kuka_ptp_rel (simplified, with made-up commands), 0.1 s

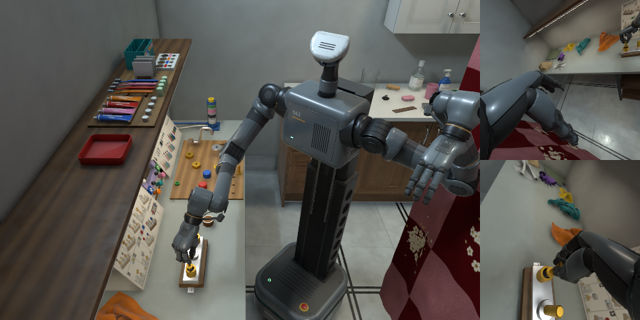R joints 34 19 -34 82 17 -66 30, 672 -89 134, 0 1 -100, 98 20 1, 0, tips 17 37 124, 24 56 125, 6 51 123, -14 43 57. L joints -24 67 89 135 107 -114 23, 266 441 545, 0 0 -100, -100 0 0, 96, tips 17 13 122, 29 -106 123, 6 -107 125, -18 -107 121. Torso joints 775. Base. Camera 1124 594 1158, -58 -56 -60, -69 72 0

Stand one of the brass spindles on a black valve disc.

; hold
